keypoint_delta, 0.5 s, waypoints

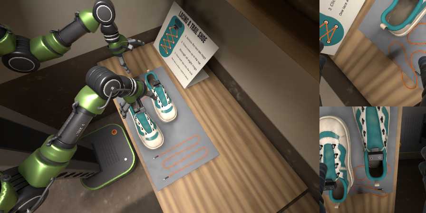R -84 559 256, 0 100 0, -87 0 -49, 126, tips 0 -75 146, 12 74 147, -12 74 147. L -123 561 519, 45 86 24, -42 44 -79, 126, tips 0 75 145, 12 -74 147, -12 -74 147. Base. Camera 800, 0 91 41, 100 0 0

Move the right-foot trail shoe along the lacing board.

R500528500t500501500m500500500 L501524501
